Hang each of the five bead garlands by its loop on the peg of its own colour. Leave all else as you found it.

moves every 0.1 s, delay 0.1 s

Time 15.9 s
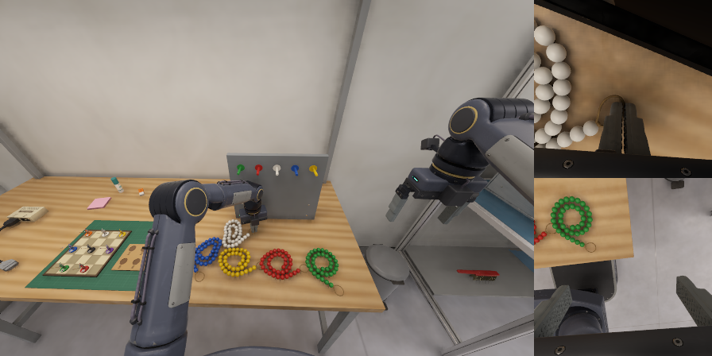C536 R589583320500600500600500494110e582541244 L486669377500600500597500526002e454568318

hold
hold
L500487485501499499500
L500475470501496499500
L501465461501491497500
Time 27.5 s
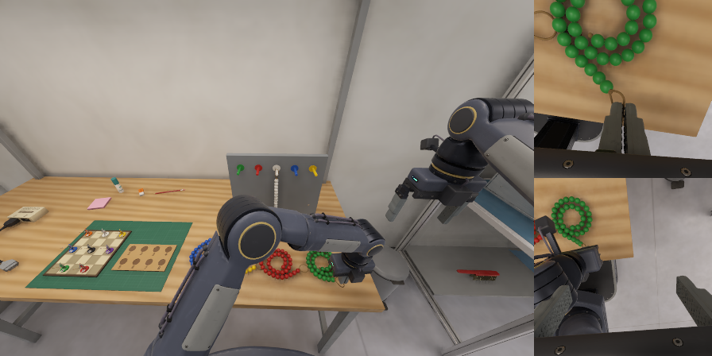C536 R589584320500600500600500494110e581541244 L562654317502600501600497508002e492562297

L466454516501481495500
L461457519501479495500
L460462519501479495500
L458464521502477495500
L457467522503477496500
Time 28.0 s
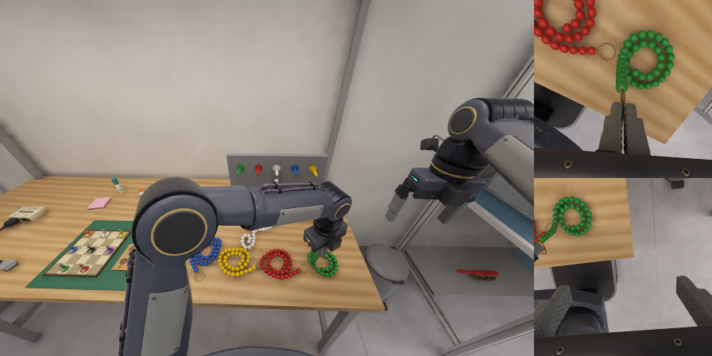C536 R589584320500600500600500494110e582541244 L541628328512599506587487547002e470547290

L456469524504477496500e464489484
L455470524505477496500
L453472525505477496500
L452473526505477496500
L451474527505477497500
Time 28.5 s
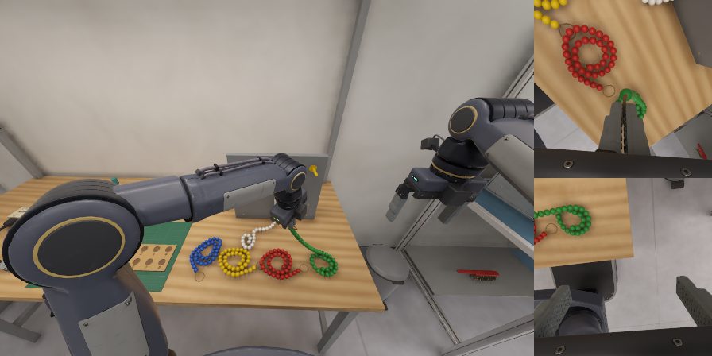C536 R589583320500600500600500494110e582541244 L517611342514597520557475578002e451541281

L453475527505478498500
L452476528505478498500
L451476530505479498500
L450476532505481499500
L454477532505483500500
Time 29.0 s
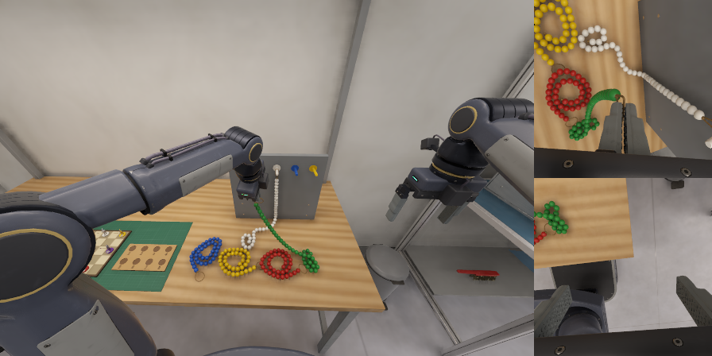C536 R589583320500600500600500494110e582541244 L490598358508594533520466592002e441540274

L462478531504486500500
L473482527503491500500
L486490516502495501500
L496496505
L500498499501500500500
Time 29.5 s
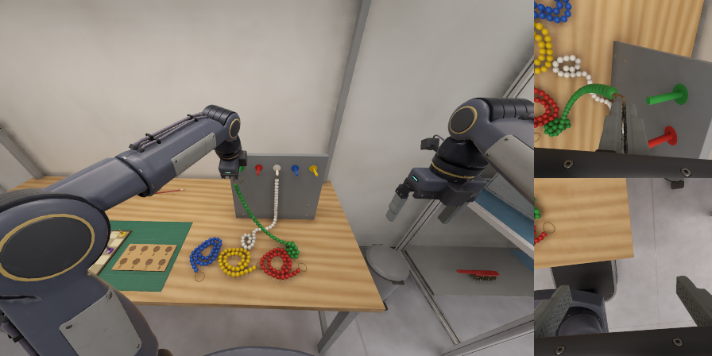C536 R589583320500600500600500494110e582541244 L475590371501592539502461592002e442541277

hold
hold
hold
hold
L499500499
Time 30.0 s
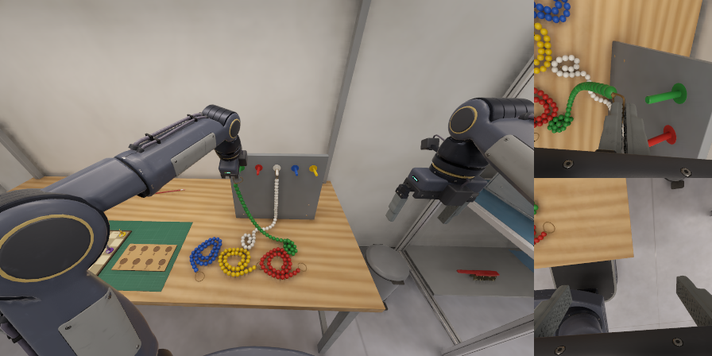C536 R589583320500600500600500494110e582541244 L475589371501592539502461592002e441541277

hold
hold
hold
hold
L500500509
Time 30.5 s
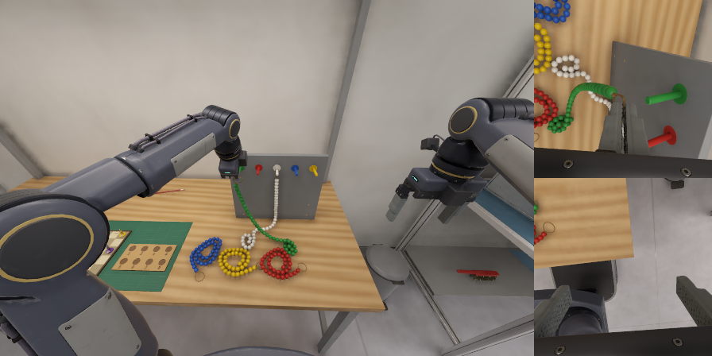C536 R589583320500600500600500494110e582541244 L475589371501592539502461592002e441541277

L500501518
L499501520
L500499517
L500498515
L500497516
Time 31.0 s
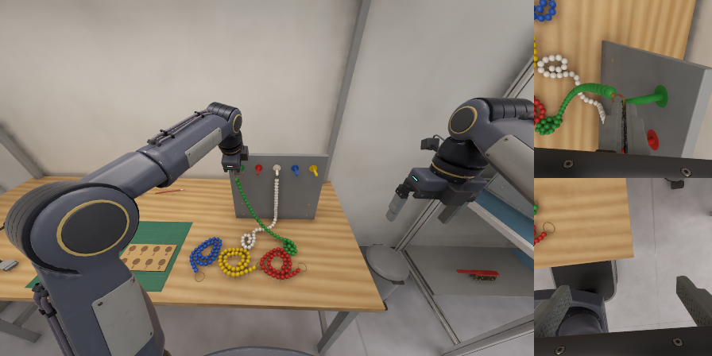C536 R589583320500600500600500494110e582541244 L476590380501592539502461592002e445543284

L500498519
L500499520
L500500513
hold
hold
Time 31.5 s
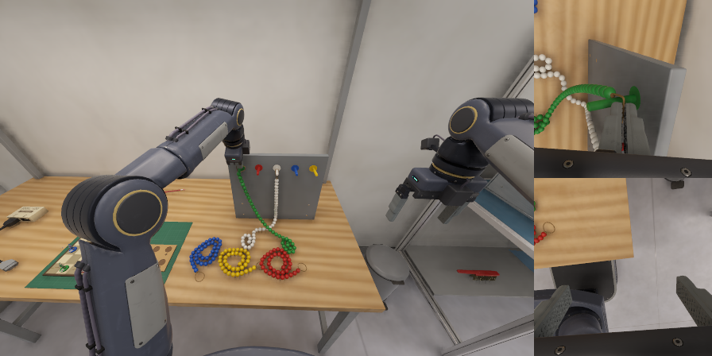C536 R589583320500600500600500494110e582541244 L476590389501592539502461592002e450546292

hold
hold
hold
hold
hold
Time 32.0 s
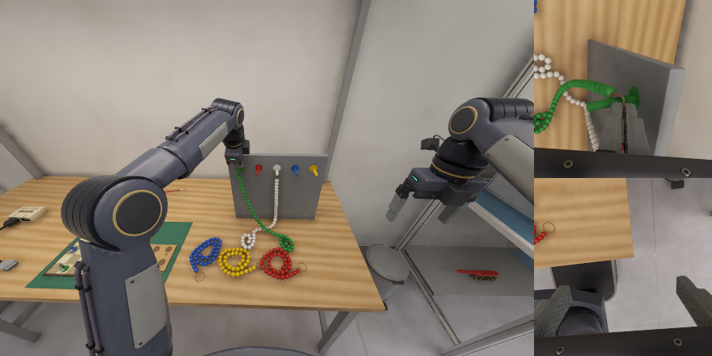C536 R589583320500600500600500494110e582541244 L476589389501592539502461592002e450546292

hold
hold
hold
hold
hold
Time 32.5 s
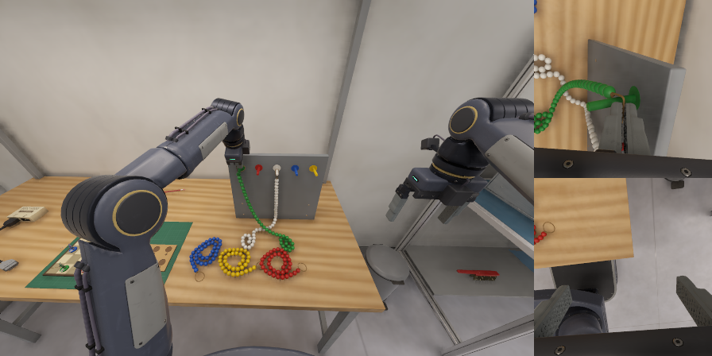C536 R589583320500600500600500494110e582541244 L476589389501592539502461592002e450546292

hold
hold
hold
L499499499500500500512
hold
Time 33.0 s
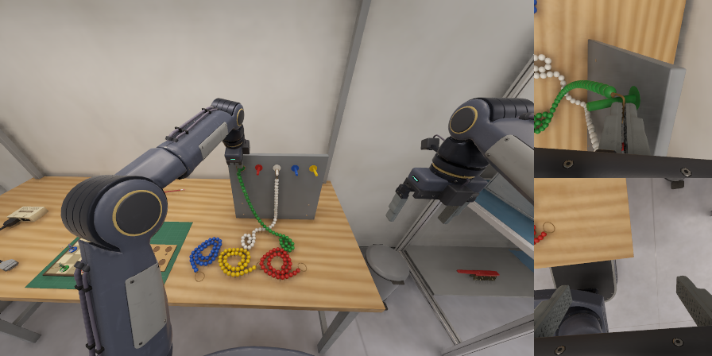C536 R589583320500600500600500494110e582541244 L476589389501592539502461592002e450546292

hold
hold
hold
hold
hold
